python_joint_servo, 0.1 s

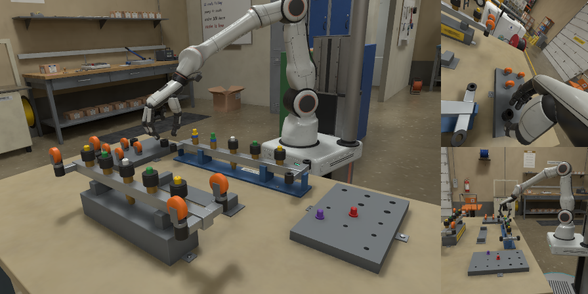R joints 26 2 116 5 30 -26, 585 -207 74, 0 0 -100, 96 -29 0, 43, tips 21 34 176, 33 99 178, 9 99 178, -14 57 94, -30 55 84. Torso joints 404. Base. Camera 1085 815 402, -56 -76 -33, -79 61 -5
arm.servo_j([0.450, 0.043, 2.021, 0.086, 0.520, -0.455])
arm.gripper.move(0.043)
arm.move_thumb(0.021, 0.034, 0.176)
arm.move_index(0.033, 0.099, 0.178)
arm.move_middle(0.009, 0.099, 0.178)
arm.move_ring(-0.014, 0.057, 0.094)
arm.move_little(-0.030, 0.055, 0.084)
torso.move(0.404)
base.move(0.000, 0.000, 0.000)

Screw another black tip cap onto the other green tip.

arm.servo_j([0.450, 0.047, 2.022, 0.090, 0.514, -0.454])
arm.move_thumb(0.020, 0.034, 0.176)
